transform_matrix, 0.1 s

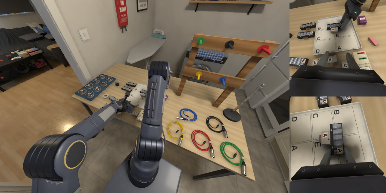R 284 -673 824, 50 -1 -87, -2 -100 0, 41. L 320 -442 892, 2 -73 -68, -98 12 -16, 56. Camera 10 -74 1476, 33 -61 -72, -88 -48 0
right matrix: 0.866 -0.018 0.500 0.284 -0.014 -1.000 -0.011 -0.673 0.501 0.003 -0.866 0.824; gripper: 0.041
left matrix: -0.198 -0.980 0.020 0.320 -0.669 0.120 -0.733 -0.442 0.716 -0.159 -0.679 0.892; gripper: 0.056

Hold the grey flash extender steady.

right matrix: 0.866 0.000 0.500 0.285 0.001 -1.000 -0.002 -0.672 0.500 0.002 -0.866 0.826; gripper: 0.031
left matrix: -0.178 -0.984 0.025 0.319 -0.661 0.101 -0.743 -0.450 0.729 -0.148 -0.669 0.889
